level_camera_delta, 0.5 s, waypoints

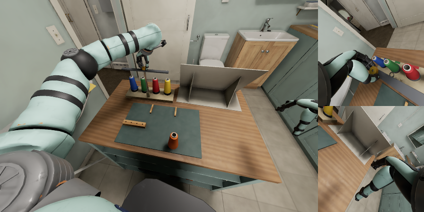R 424 324 206, 0 100 0, 21 0 98, 81, tips 13 -10 103, 18 89 104, 3 90 105. L -102 304 574, 0 100 0, 77 0 -64, 21, tips 13 -22 104, 20 -56 105, 6 -56 105. Base. Camera 557, -4 74 67, 100 5 0

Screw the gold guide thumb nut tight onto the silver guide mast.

R500500500t500500500 L501501500499574500482t500490498i500506499m500507498 B500500500
